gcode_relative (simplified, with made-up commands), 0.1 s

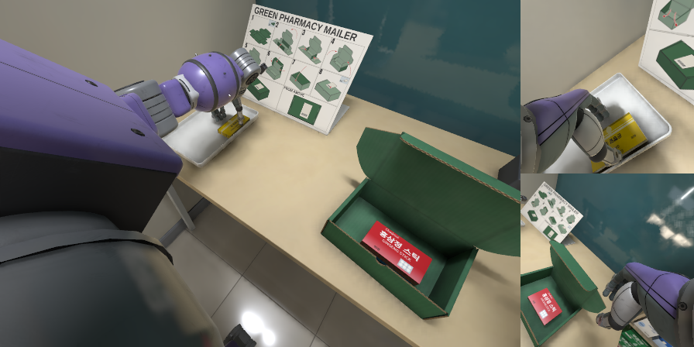R 460 -174 339, 3 1 -100, 93 38 3, 34, tips 15 23 125, 21 71 126, 4 71 126, -12 72 122. L 482 563 35, 2 -13 -99, 17 -98 13, 64, tips 15 -8 124, 21 -86 125, 4 -86 125, -13 -87 121. Base. Head 46 53. Camera 122 53 544, 42 43 -80, 72 -70 0

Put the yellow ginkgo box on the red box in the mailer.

T2 G91 G1 X-0.1 Y0.5 Z-3.0 A-0.1 B-0.1 C0.2 S64.0
